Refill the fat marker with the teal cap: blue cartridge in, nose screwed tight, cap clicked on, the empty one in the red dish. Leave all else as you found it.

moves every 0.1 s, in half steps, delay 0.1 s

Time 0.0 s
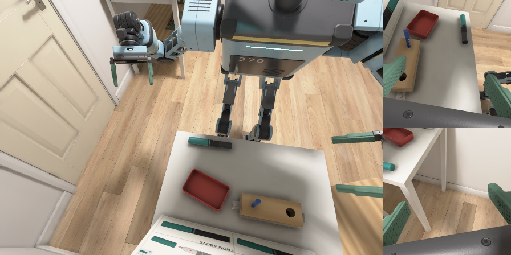C558 R442619369509554416405479476110e456651456 L575606290420556523528502596110e663617325

hold
R500494500 L500494500
R500482500e498480508 L500480500e498484501
R500466500e499462512 L501464502e496466502
R500454500498500501500e497452511 L501452502498500501500e497454504
R500446500e488448507 L500446500e496452500
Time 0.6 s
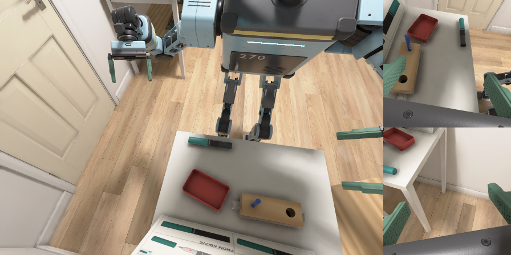C558 R442613369509553416405479477110e455647457 L575600290420556523528502596110e663613325

R500450500e489452504 L500450500e496454500
R500456500e493456504 L500456500e496456502
R500460500e497460504 L500462500e497458504
R500462500e499460503 L500462500e497458504
R500464500e500460504 L500464500e498458505
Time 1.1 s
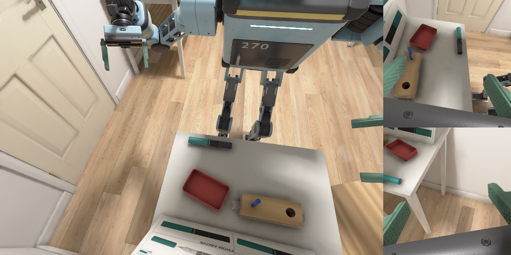C558 R442600369509553416405479477110e452634458 L575587290420555522528502596110e662601326

R500474500502500499500e507464508 L499476498e498464508
Re508478507 L499492498502500499500e499480507
hold
hold
L500496500
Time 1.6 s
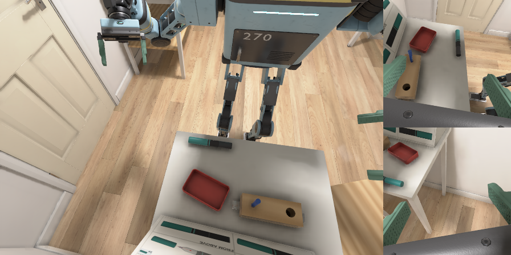C558 R442596369509554416405480476110e454627460 L575584290420556523528501596110e661594327

hold
hold
B493500502
B481500505
B472499508
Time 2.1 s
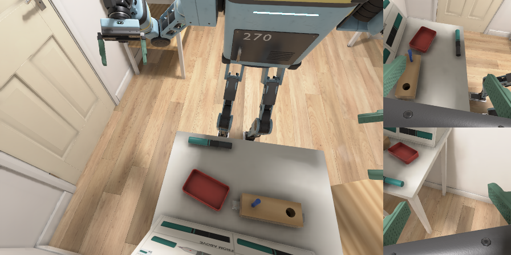C558 R442596370510554416405480476110e454627460 L576584291420556523528501596110e662594328

B474499507
B486500504
hold
hold
hold
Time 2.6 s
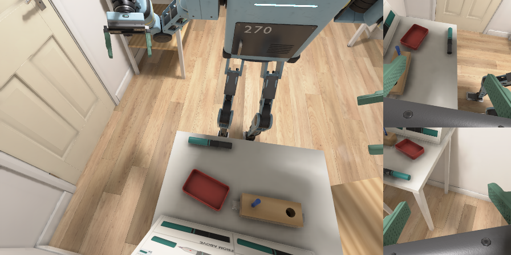C558 R445596377511554416406479474110e455627468 L580583300420556521526502596110e665594340

hold
hold
hold
hold
R508502494501498497460 L493506504500500500460
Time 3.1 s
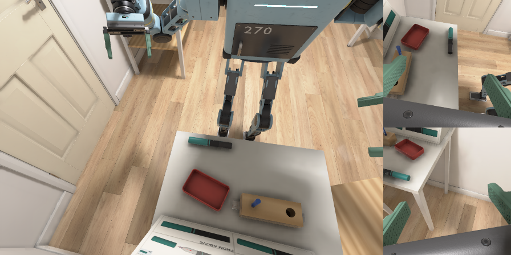C558 R445596377511554416406479474110e454627467 L580583300420556521527502596110e665594339

R519502484501494493460 L481516507499500498460
R534504466501488488460 L465530511500498496460
R549508452502484481463 L450542517499496494468
R562510441501480477500 L438552523498496492500
R570510435502478474500 L429562528499498489500
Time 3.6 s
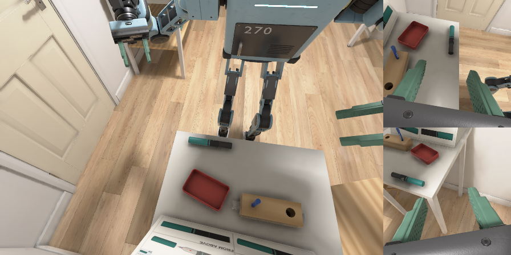C558 R453597368525552419407491465051e451625464 L571591304422559519525501597055e663597339

R573508433501478472500 L424564528499498489500
R572508434501478472500 L423566526498496492500
R572508434501476472500 L424566528498496492500
R572508434501476472500 L424564528497496490500
R572508434501478472500e485502431 L424564528497496490500
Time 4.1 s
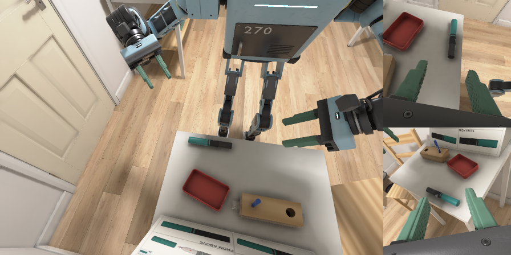C558 R473600350555543429418514445050e442622452 L550609312427566517523500597055e653603338

R570508435501478472500e495510424 L424564528500496491500
R569506433501478472500e503514419 L424566528500496491500
R566506437500478473500e513520417 L424564528497496490500
R556504446500482478500e520524429 L426564527497496490500
R541502461501486484500e521520444 L428560526498496492500
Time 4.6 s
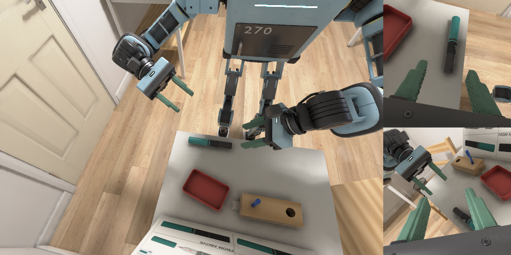C558 R492602332578528443437534430050e441624431 L529627320433573514520500598055e637609337

R527500475499490489500 L443546520499496494500
R519502484499494494500 L461534516499498494500
R510500493 L476522510498498496500
L485514506
L493508504
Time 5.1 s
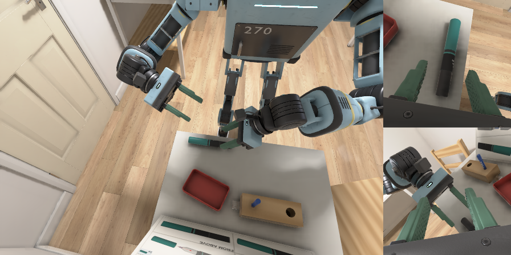C558 R498602327583522449444538426050e445628422 L517637324436576511517500599055e625612338

hold
hold
hold
L488516504
L477534507
L473544509499500498500
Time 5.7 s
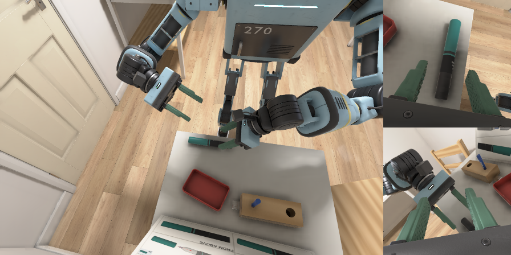C558 R498602327583522449444538426050e445628422 L515639325436576511517500599055e623613339

L474544507499500498500
L480542506
L486534503
L494520501
hold
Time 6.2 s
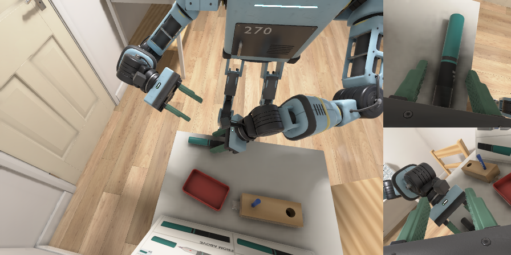C558 R498602327583522449444538426050e445628422 L509650327437577511517500599055e618617342

hold
L500500500500500500460
L500500500500500500460
L500500500500500500460
L500500500500500500463
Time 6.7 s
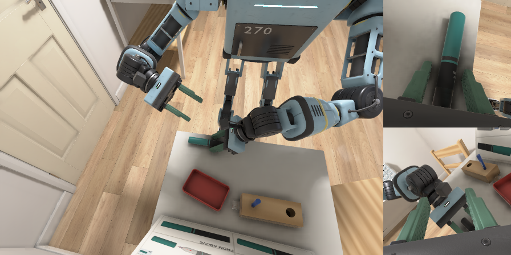C558 R498602327583522449444538426050e445628422 L509651327437577511517500599037e618617342

hold
hold
L500494500
L504474500501500502500
L512452498502500508500
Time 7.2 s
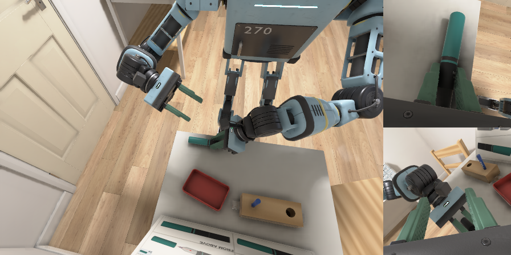C558 R498602327583522449444538426050e445628422 L509650327437577511517500599022e618617342

L535450493503500519500
L556460491504500529500
L565470491507500535500
R504500500 L567472490508502537500
R517502498 L566474488506502537500
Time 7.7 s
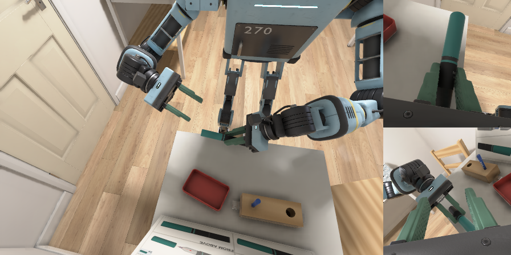C558 R498602327583522449444538426050e445628422 L522639325421560513517500599022e634620344

R537504494 L566474488505500536500
R567506490502500499500 L567474490507500535500
R592508486 L567474490508502537500
R603510485499502498500 L569474489506502537500
R604510484e546526458 L567474490505500536500
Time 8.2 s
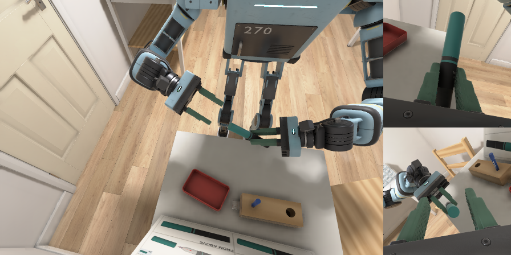C558 R515603324583522449444539426050e448630417 L541632321406529516517500599022e653628355

R601510486e551526455 L561476491505500531500
R593508488e550522456 L552480491505502527500
R567506490e540516468 L536486495503502519500
R539504493 L519492497501500511500
R517502498 L506496499502500504500
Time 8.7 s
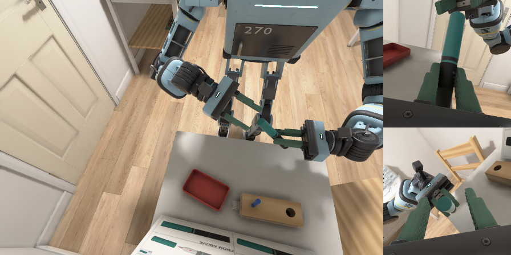C558 R538605321583521448444539427050e461636406 L554626319402505517517501599022e660633366

L500500500501500502500
L500500500
L500500500
R503502501
R516506501501500502500
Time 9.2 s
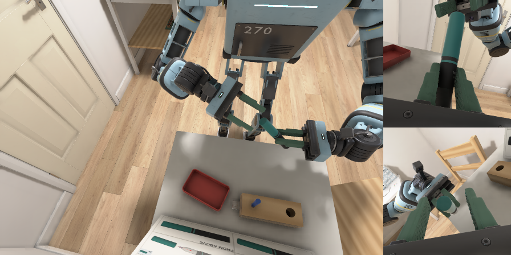C558 R539606321583521448444539427050e462637405 L555626319402504517517500599022e660634367

R531512500499500503500
R535520498
R529528496
R525528496
R521524498
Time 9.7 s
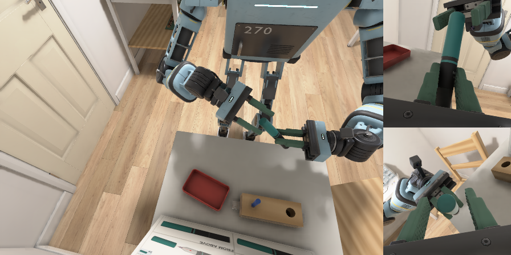C558 R547611320583522448444538427050e467639404 L555626319402504517517500599022e660634367

R512514498
hold
hold
R500500500500500500460
R500500500500500500460
R500500500500500500460
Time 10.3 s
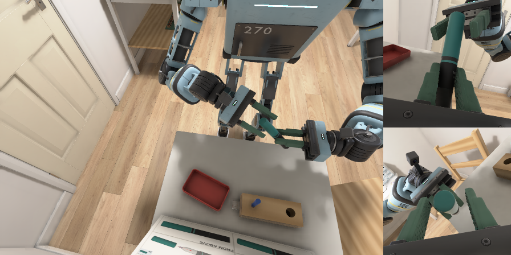C558 R549613320583522448444538426050e469641405 L555626319402504517517500599022e660634367

R500500500500500500464
hold
hold
R498498501
R492490502
R483480502
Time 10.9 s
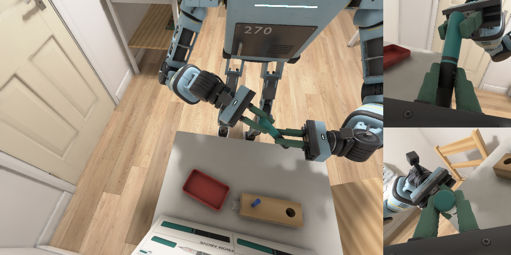C558 R549613320583522448444538426023e469641405 L555626319402504517517500599022e660634367

R471468504
R463460508
R451450510502500504500
R441450508503500510500
R453486504503500519500
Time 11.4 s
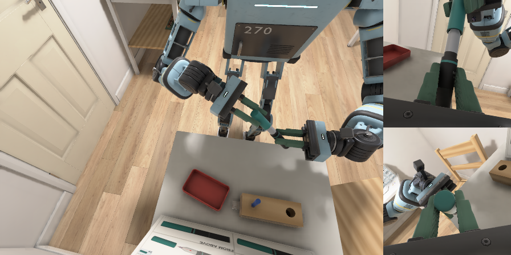C558 R540604321582523448443538427023e462636403 L555626319402504517517500599022e660634367

R472530499504500529500
R482552496507500535500
R485556497507500535500
R485560497507500535500
R484560495508500537500
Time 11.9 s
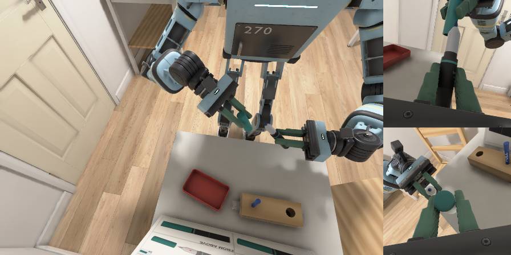C558 R532610321573546450435525428023e454629401 L555626319402504517517500599022e660634367

R484558495508500537500
R485558497507500535500
R483564498507500535500
R483572498506500533500
R489574497503500523500
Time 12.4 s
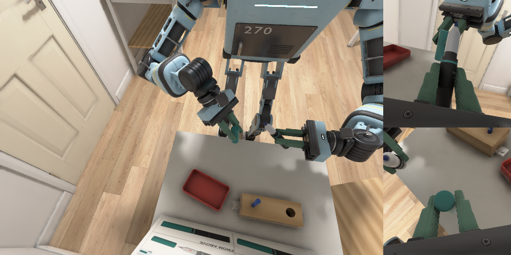C558 R528627320553571454430506429023e453625396 L555626319402504517517500599022e660634367

R496570500
R498550501501500502500
R498530501
R500512500
hold
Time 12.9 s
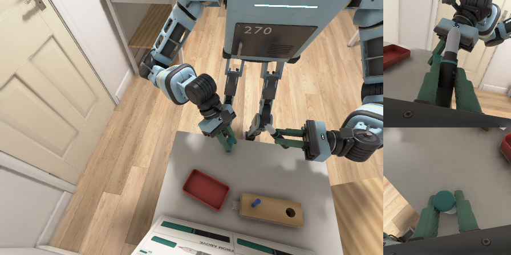C558 R526643320546577455430500429023e453627399 L555626319402504517517500599022e660634367

hold
R500504500
R500506500
R502508499
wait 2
R500508500500500500522
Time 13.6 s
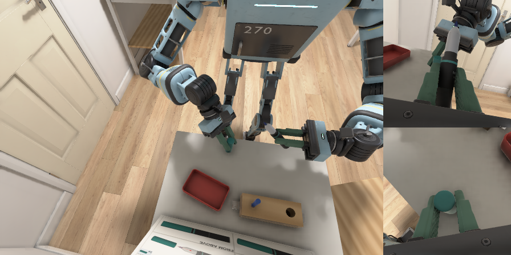C558 R526643320546577455430500429023e453628400 L555626319402504517517500599022e660634367

hold
hold
hold
R502486499
R502462499
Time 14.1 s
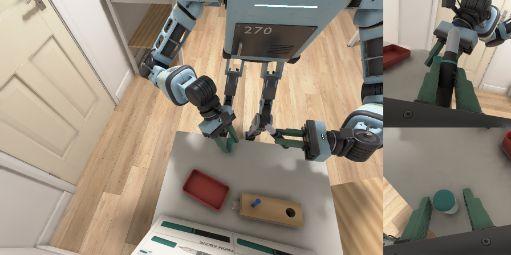C558 R526644320546577455430500429045e454628400 L555626319402504517517500599022e660634367

R504438500504500498500
R511422503512502494500
R518420504521504489500
R525432505527506486500
R530442505528506484500
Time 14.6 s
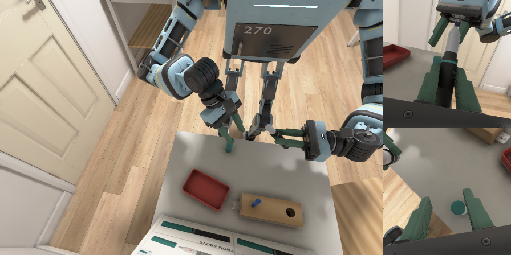C558 R529626321550578463428512431045e455623390 L555626319402504517517500599022e660634367

R530444505529506483500
R527446504531506482500
R527444504529506483500
R536458504528506484500
R552480500526504484500
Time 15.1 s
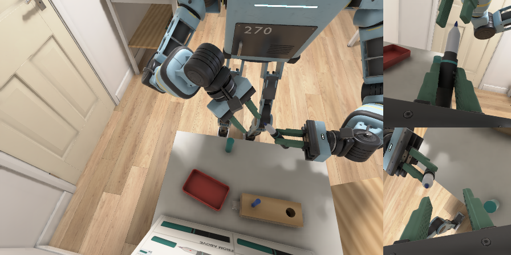C558 R537611322561577481429542443045e462617378 L555626319402504517517500599022e660634367

R555506497519502488500
R545526495
R527528495
R510514497
hold
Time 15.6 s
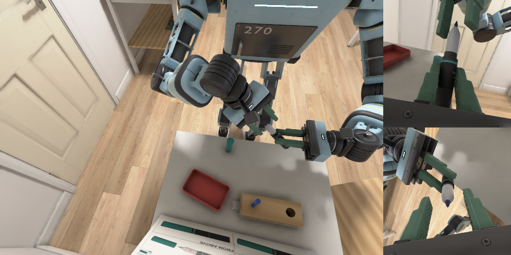C558 R548614321566575489432552449045e470619373 L555626319402504517517500599022e660634367

hold
hold
R509510500
R515520499e515514503
R519524497500502500500
R517520498504508500500
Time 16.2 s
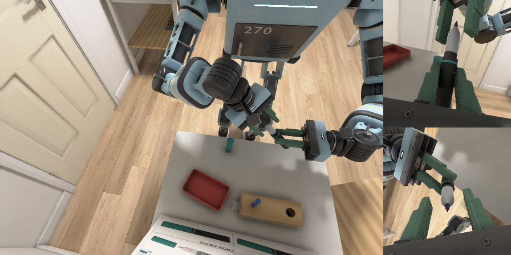C558 R550616321566575489432552449045e472620374 L555626319402504517517500599022e660634367

R509512500527532495500
R503504501552560491500
R500500500564574489500
R500500500562570488500
R500500500539544493500
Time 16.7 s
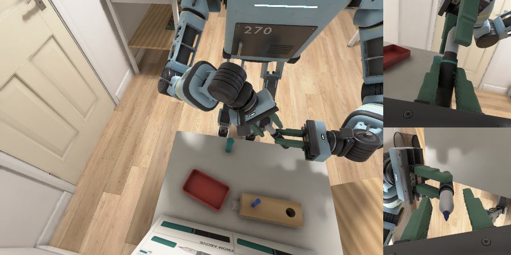C558 R552619321565575488424565498045e476624375 L555626319402504517517500599022e660634367

R500500500
hold
R500500500498500501460
R500500500500500500460
R500500500500500500462
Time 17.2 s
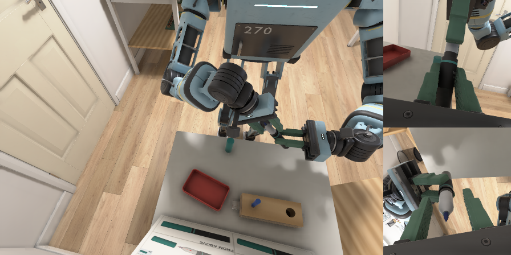C558 R552619321565575488428566524038e478625375 L555626319402504517517500599022e660634367

hold
hold
hold
R500500500496494500500
R500500500469466505500
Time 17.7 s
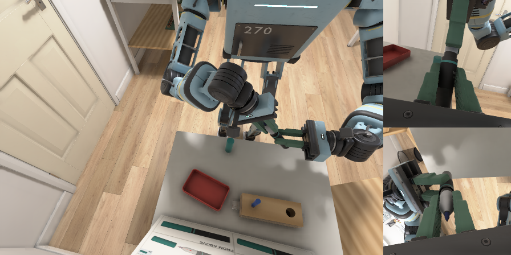C558 R552619321565575488428566523017e478625375 L555626319402504517517501599022e660634367

R498500501442434510500e483490498
R498498501430420513500
R498498501429418514500
R498498501428418513500
R498498501429416512500
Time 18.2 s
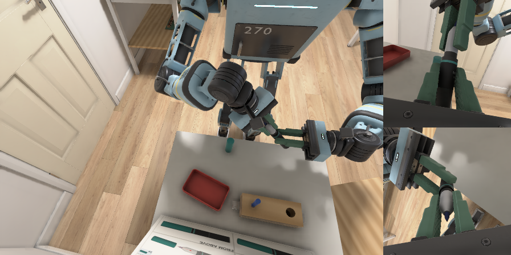C558 R552619321565575488434548442017e473622374 L555626319402504517517501599022e660634367

R498496501429416512500
R500496500429416512500e488488499
R500496500429418512500
R499496503429418512500
R499496503429416512500
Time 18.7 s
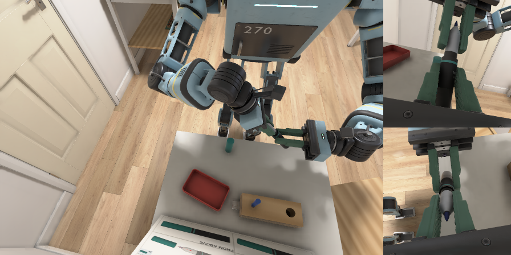C558 R552619320565575487499485401017e468617373 L555626319402504517517500599022e660634367

R499496503429416512500
R499496503429416512500
R499496503429416512500
R499494503429416512500
R497496504430416513500
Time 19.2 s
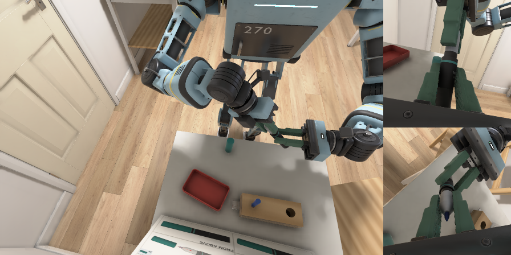C558 R552618320565575487565436458017e464613373 L555626319402504517517500598022e660634367

R497496504430416513500
R497496504430416513500e495492498
R496496502430416513500
R496496502437422512500
R496496502461450507500
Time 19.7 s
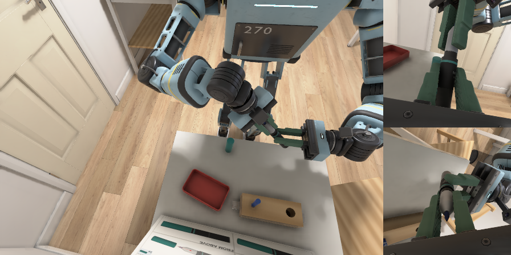C558 R552618321566574488566451556017e462611373 L554626319402504517517500598022e660634367

hold
L505502497500500500500
hold
R496496502501500502512
hold
hold
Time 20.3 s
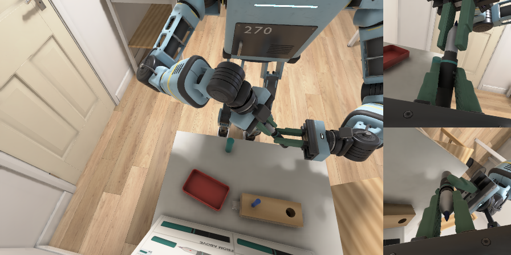C558 R552618321565575488558460571018e462610372 L554626319402504517517500598022e660634366

hold
R500502500506506499500
R501502502530534493500
R501500502557564489500
R500500500570578487500
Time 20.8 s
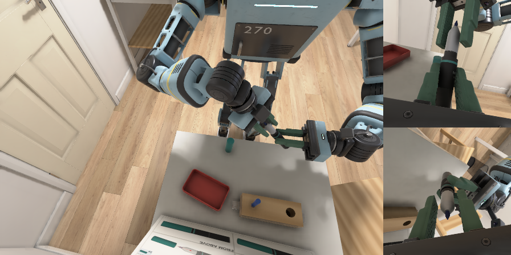C558 R551618321565575488565453560029e461610372 L555626319402504517517500599022e660634367

R502500499571582486500
R502500499571582488500
R500502500571582488500e513516503
R500502500570582487500
R500500500571582486500
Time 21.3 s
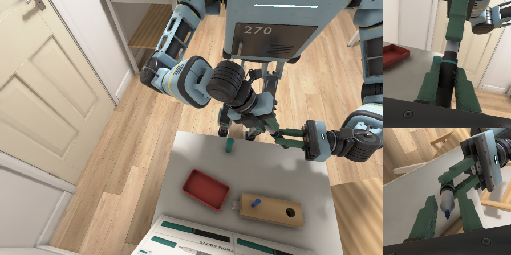C558 R551618321565575488567435464029e464613373 L555626319402504517517500599022e660634367

R500500500572582487500
R500502500571582488500
R502502499570582487500
R502500499570582487500
R500500500572582487500e519518502
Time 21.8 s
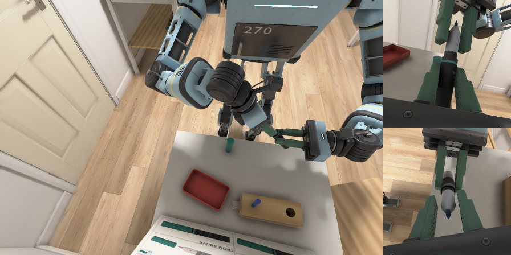C558 R552618321566574488504480402029e467616373 L555626319402504517517500599022e660634367

R500500500572582487500
R503502501570582487500
R500502500570582487500
R500500500571580488500
R500500500571580488500
